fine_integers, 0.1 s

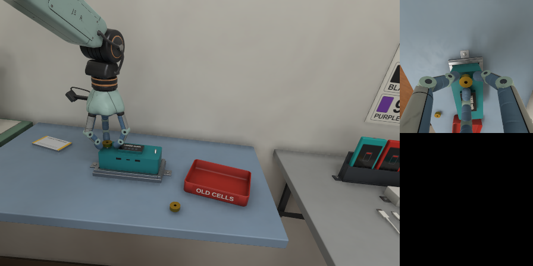R 539 -146 935, 0 0 -100, 79 -61 0, 32, tips 0 -24 147, 21 11 146, -21 12 147. Camera -53 -348 1275, 90 -7 -44, -2 -99 12
53891,-14588,93481,-28145,-13921,-11,3165,0,-2367,14707,2058,1141,14608,-2104,1213,14696

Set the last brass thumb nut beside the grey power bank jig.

53842,-14674,93481,-30764,-6297,-17,2164,0,-1767,14707,1758,941,14708,-1604,913,14696
